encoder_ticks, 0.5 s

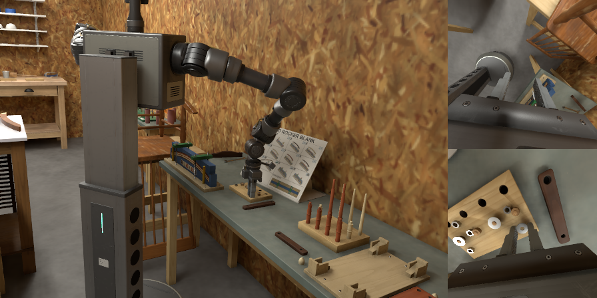R joints 59 64 -121 108 -35 -29 -6, 282 -435 30, 0 -1 -100, -78 -63 0, 22. L joints 106 46 -117 121 -71 2 53, 448 316 307, 0 0 -100, 95 -32 0, 48. Torso joints 894. Base. Camera -1223 -902 667, 89 36 -27, 39 -92 5
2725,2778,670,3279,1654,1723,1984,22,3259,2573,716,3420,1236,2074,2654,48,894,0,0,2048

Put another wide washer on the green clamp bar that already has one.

2811,2800,702,3392,1506,1707,2096,0,3258,2573,716,3416,1236,2075,2651,48,894,0,0,2048
